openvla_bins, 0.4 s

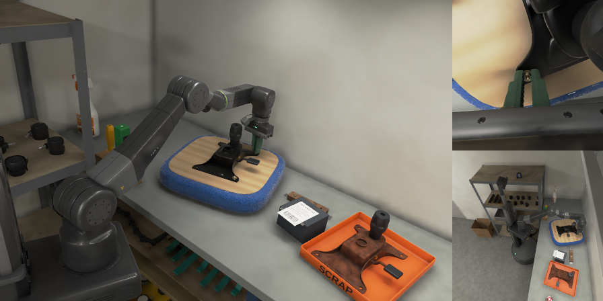R 122 -5 1486, -9 88 47, -72 -39 58, 9. Base. Camera 1711, 9 -88 -47

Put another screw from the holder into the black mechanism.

128 129 128 128 128 128 57 128 128 128
